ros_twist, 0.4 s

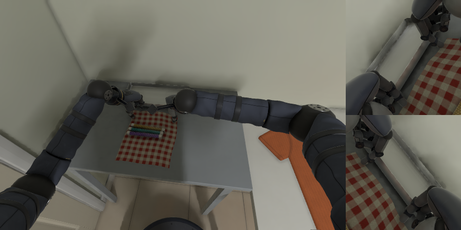R 558 -15 22, 0 0 -100, 97 24 0, 16, tips 15 25 124, 15 67 125, 6 43 74, -10 41 66, -21 40 59. L 584 133 21, -1 0 -100, -81 59 1, 18, tips 15 -24 125, 15 -70 126, 6 -44 74, -10 -40 66, -22 -39 59. Base. Camera 125 -3 583, 61 -2 -79, -4 -100 0

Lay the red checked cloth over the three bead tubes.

right_twist: {linear: {x: -0.002, y: 0.001, z: -0.015}, angular: {x: 0.00, y: 0.00, z: 0.00}}
right_gripper: {position: 0.016}
right_thumb: {thumb_x: 0.000, thumb_y: 0.000, thumb_z: 0.000}
right_index: {index_x: 0.000, index_y: 0.006, index_z: 0.001}
right_middle: {middle_x: 0.000, middle_y: 0.000, middle_z: 0.000}
right_ring: {ring_x: 0.000, ring_y: -0.003, ring_z: 0.000}
right_little: {little_x: 0.000, little_y: -0.001, little_z: 0.002}
left_twist: {linear: {x: -0.002, y: 0.000, z: -0.015}, angular: {x: 0.00, y: 0.00, z: 0.00}}
left_gripper: {position: 0.017}
left_thumb: {thumb_x: 0.000, thumb_y: 0.000, thumb_z: 0.000}
left_index: {index_x: 0.000, index_y: 0.000, index_z: 0.000}
left_middle: {middle_x: 0.000, middle_y: 0.000, middle_z: 0.000}
left_ring: {ring_x: 0.000, ring_y: 0.000, ring_z: 0.000}
left_little: {little_x: 0.000, little_y: 0.000, little_z: 0.000}
cmd_vel: {linear: {x: 0.000, y: 0.000}, angular: {z: 0.000}}
